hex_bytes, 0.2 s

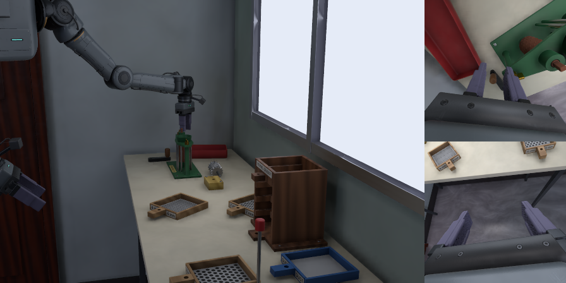R -450 418 1127, 70 67 25, 34 0 -94, 94. L -126 439 2123, 0 100 0, -49 0 -87, 34. Base. Camera 1408, 0 23 97, 100 0 0

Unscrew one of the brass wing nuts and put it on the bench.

8008008008008008000007168247FF800800800A39800800800
